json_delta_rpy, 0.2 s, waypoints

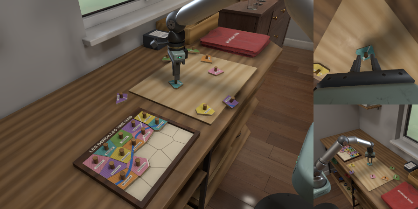R 659 -7 60, 0 0 -100, 73 -68 0, 29. Camera 175 723 555, 51 -62 -60, -79 -61 -4

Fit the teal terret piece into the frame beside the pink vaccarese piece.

{"arm": {"position": {"x": -0.2, "y": 1.0, "z": -5.0}}}
